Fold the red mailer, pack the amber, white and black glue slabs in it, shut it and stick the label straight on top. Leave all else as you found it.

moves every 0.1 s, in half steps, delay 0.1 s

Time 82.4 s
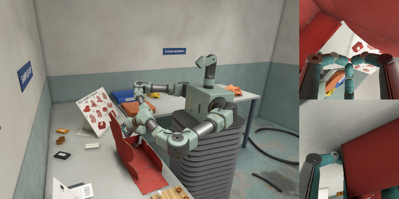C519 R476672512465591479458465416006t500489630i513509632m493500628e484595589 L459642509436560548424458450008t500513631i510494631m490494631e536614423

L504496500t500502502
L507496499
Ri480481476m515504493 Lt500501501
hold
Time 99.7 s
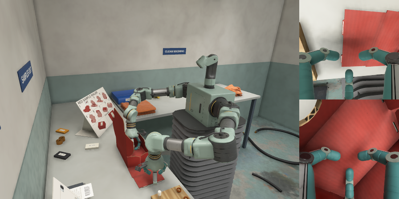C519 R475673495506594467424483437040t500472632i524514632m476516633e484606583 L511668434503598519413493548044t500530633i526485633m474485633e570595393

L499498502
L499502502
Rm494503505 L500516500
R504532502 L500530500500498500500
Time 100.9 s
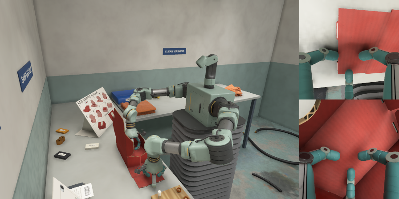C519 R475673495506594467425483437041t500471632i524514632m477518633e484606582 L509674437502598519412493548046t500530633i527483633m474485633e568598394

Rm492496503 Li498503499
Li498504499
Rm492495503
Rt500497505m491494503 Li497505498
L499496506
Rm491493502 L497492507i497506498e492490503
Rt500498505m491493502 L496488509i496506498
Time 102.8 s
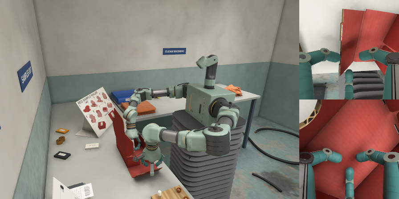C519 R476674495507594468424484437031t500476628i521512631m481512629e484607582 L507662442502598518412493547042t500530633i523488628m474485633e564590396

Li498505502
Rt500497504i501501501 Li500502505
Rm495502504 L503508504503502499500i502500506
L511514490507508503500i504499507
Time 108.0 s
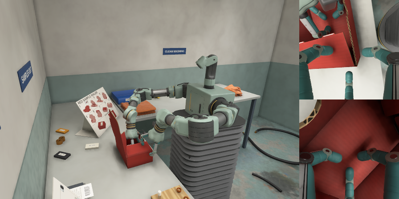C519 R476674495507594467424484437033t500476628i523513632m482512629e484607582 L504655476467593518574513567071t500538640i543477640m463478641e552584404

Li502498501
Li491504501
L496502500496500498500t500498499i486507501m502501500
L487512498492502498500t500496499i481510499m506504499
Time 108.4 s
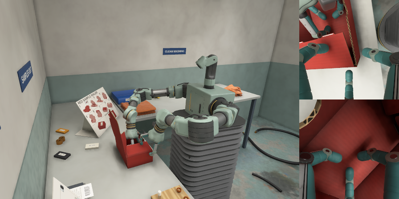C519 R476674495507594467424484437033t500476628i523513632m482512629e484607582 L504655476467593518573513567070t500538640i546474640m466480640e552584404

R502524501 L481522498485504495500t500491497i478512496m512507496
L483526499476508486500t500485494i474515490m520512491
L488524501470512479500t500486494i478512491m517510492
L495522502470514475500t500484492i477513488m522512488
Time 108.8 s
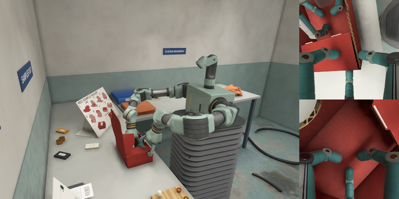C519 R476674495507594468424484436033t500476628i523513632m481512629e484607582 L502659475472595510576516563039t500528637i523487636m475487637e548583408

L495524502474518472500t500488494i487506495m519510491
L498528499480520473500t500495499i500499503m512506496
L496530498487522476500t500503503i513491509m504502500
L500532496494522480500t500506504i518489510m500499502
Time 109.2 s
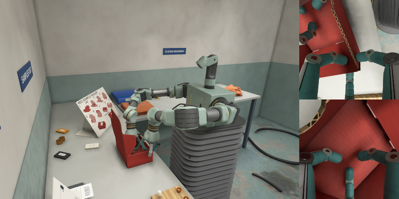C519 R476674495507594467425484436033t500476628i523513632m481512629e484607582 L503662475487599497584512553025t500523634i513493632m478490635e540578418

L503530495501522485500t500508504i515490507m496496503
L507524494502524490500t500507502i505496501m495494503
L512518494500526496500t500502500i494503492m502499495
L510514494498534499500t500494494i491505489
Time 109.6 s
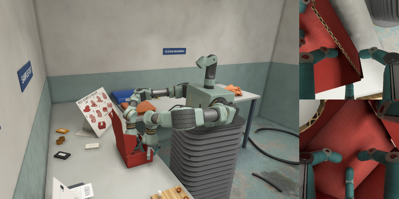C519 R476674495507594467424484437033t500476628i523513632m482512629e484607582 L503666474495600498591505542047t500532638i529483640m474486638e538580420

L507508494498528499500i490505489
L504502497498518499500i493504492
Li494503496
hold
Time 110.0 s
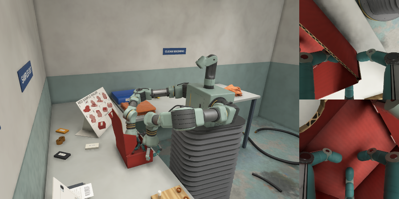C519 R476674495507594467424484437033t500476628i523513632m482512629e484607582 L504668474495600497596505528034t500525633i522488629m478488633e538580419

L501500498i496502499
R500498500500500500500 L500498500i497501500
Li497501501
hold
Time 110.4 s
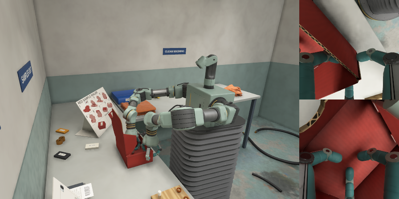C519 R476674495508594468424485436033t500475629i523513632m481512630e484607582 L504668474495600497596505528032t500525632i520489629m478488632e538580420

Li499500502
Li500499502
R504506502 L504500500500502500500i501499502
R505518503497500501500 L506502496499516502500i501499502m500499500
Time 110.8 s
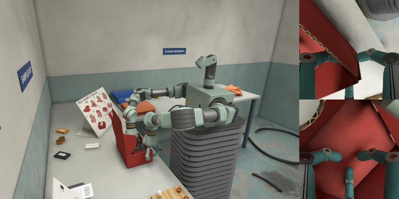C519 R476674495507594468424484436035t500475631i523513632m480512631e484607582 L504668474495600497596505528032t500525632i519489631m478488633e538580420

R506530501 L507504494499532502500i501499502
R505532503497500501500 L508504493496546503500
R505530503 L503504493494548504500t500499500i499501500m501500500
L493506488489542515500m501501500
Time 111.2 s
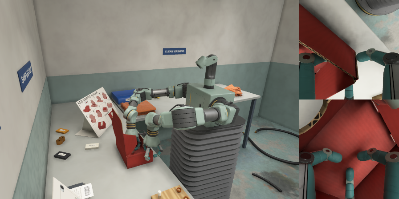C519 R476674495506594466425482437034t500476629i523513632m480514630e484607582 L505668473493600497599507510035t500525632i522487633m478487633e538579419

L484510483485532526500t500496500i499502499m503502500
L479510483481520535500t500497499i495503497m504503498
L479510483480510537500t500492496i488506493m510506494
L485508489483502532500t500491495i485508491m512507492
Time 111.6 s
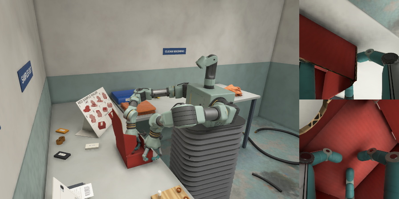C519 R476674495506594467425483437034t500476629i523513632m480514629e484607582 L502670470478597491597521491029t500522632i522489632m481489632e538577420

L492508494486500524500t500491495i484508490m512507492
L495506496491498518500t500492495i483507489m511505492
L499506497494500513500t500491495i482507488m511504493
L500506500497500507500t500490494i480508487m511504492
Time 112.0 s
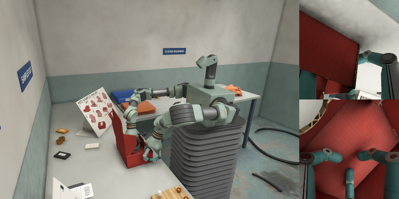C519 R476674495506594467425483437034t500476629i523513632m480514629e484607582 L501671469465592484594533489017t500517629i518492630m488496627e536577422

Li480508486m511503492
Li481508487m509502494
Lt500494496i483507488m507500496
Lt500496497i484506490m505499498
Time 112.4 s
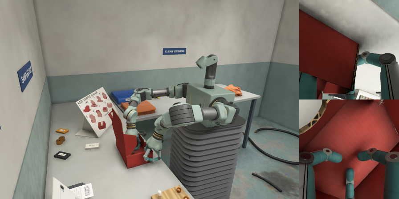C519 R476674495506594467424483437034t500476629i523513632m480514629e484607582 L501671469464592483593535490011t500514628i517494629m491499624e536578423

Lt500497498i486505491m504498499
R505518504 Lt500495496i483507488m506500496
R503498508 Lt500494496i482507487m507500496
R503476508495506497500t500499503i496498499m501497502 Lt500488495i477510485m512503494
R502456505493512492500t500500502i495497498m502497501
R504436497488520488500t500504499i491495496m506495497
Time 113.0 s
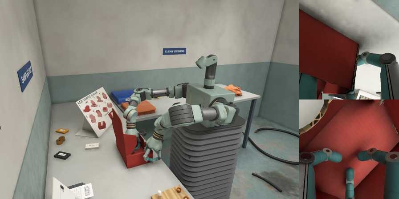C519 R476674495507594467424483437035t500475631i523513632m479513631e484607583 L500671469464592484593534490009t500513627i516494629m492499624e536577423

R507430486488526483500t500509496i487493493m511493494 L502502501
R510432474485528480500t500502501i500500502m500500502
R514436462486530478500t500500501i500500502m500500502
R514440456484532477500t500503500i497498500m504498500
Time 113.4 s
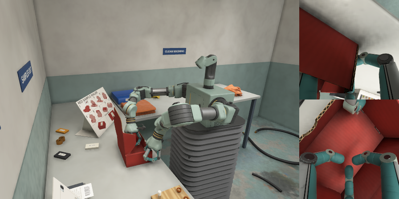C519 R477663493510591460415486449016t500481629i512507628m487508628e484604586 L500671469463592483593535489007t500511628i515493631m493499626e536577423

R514444451486532478500t500499501i501501501m499501501
R516450452484532477500t500504499i495497498m505497498
R516458452484532477500t500501502i501501503m499501503
R515466454484534477500t500504502i499499503m501499503
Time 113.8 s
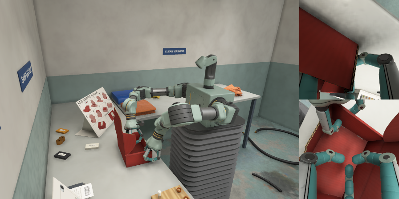C519 R479654486513586450406495466018t500481631i513508630m486508630e484605584 L500671469464592483593535489007t500511628i515493631m493499626e536577423

R516470452483534476500t500503502
R518472453483534474500t500504498i495497497m505497497
R519474451483536474500t500503500i498499500m502499500
R520476450483536474500t500502499i497498498m503498498
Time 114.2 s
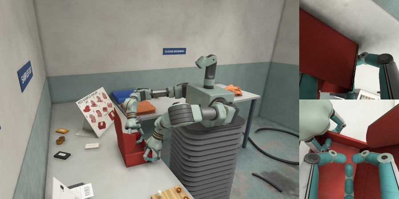C519 R481648477514578439401506485013t500485632i512507632m488507632e484608582 L500671469464592483593535488007t500511628i515493631m493499626e536577423

R521478446483536476500t500505498i494496496m507496496
R522480444483536476500t500502501i500500501m501500501
R523482442481536475500t500504498i495497497m505497497
R523488442482536474500t500500502i500501503m500500503
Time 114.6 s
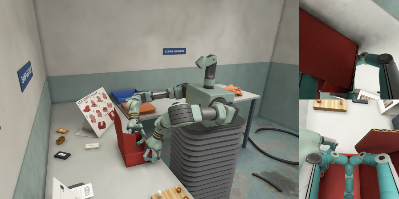C519 R484645468511570430402520504002t500490630i508504629m493504630e485613579 L500671469464592483593535488007t500511628i515493631m493499626e536577423

R522492440483536474500t500503501i498499502m502499502
R520494450486530478500t500503502m502499502
R514494467t500504501i497498501m504498501
Rt500503500i498499500m502499500
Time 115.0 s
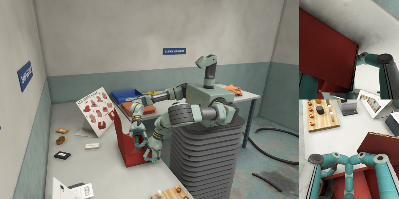C519 R487643458506562422409535521001t500491633i507504632m493504633e486619573 L500671469464592483593535489007t500511628i515493631m493499626e536577423

R504498497t500503498i496498498m504498497
Rt500504497i496497497m505497496
hold
Rt500503498
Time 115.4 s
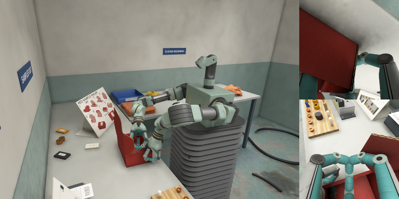C519 R488643457505560420410538523000t500492633i506504633m494504634e487621572 L500671469464592483593535489007t500511628i515493631m493499626e536577423

hold
R500504496500504500500
R497516488500512500500
R499528484500514500500
R500534487
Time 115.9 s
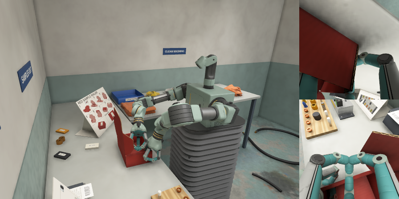C519 R488644455502560420411538527000t500492633i506504633m494504634e487622572 L500671469464592483593535489007t500511628i515493631m493499626e536577423

R501532494
R501526498
R502522501
R502520501
